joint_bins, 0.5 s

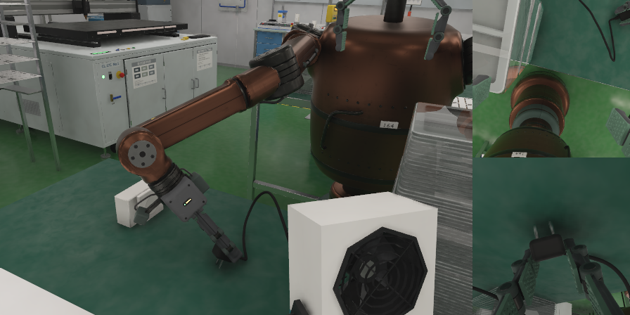R joints 100 6 132 52 88 104 -3, 703 -163 803, -32 51 -80, -60 -76 -25, 35. L joints 124 49 -77 80 -60 105 -118, 511 38 1180, 0 0 -100, 0 -100 0, 138. Torso joints 292. Camera 1225 114 1269, -81 -41 -41, -47 88 3

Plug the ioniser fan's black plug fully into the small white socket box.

136 127 126 136 126 134 126 1 128 128 128 128 128 128 128 255 128
